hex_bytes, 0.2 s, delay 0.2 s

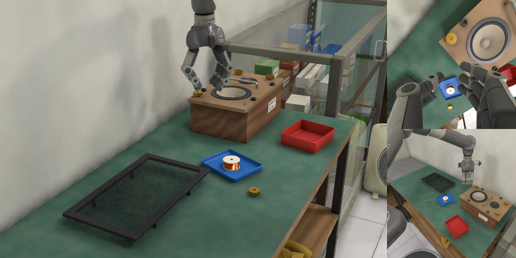R 36 484 1417, 4 100 1, 96 -4 29, 34, tips 0 -30 176, 30 27 178, 0 28 178, -30 27 178. Base. Camera 683, 0 41 91, 100 1 0

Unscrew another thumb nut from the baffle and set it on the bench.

94F7618738177E0BA6C6D800800800800800800800800800800800800800800800
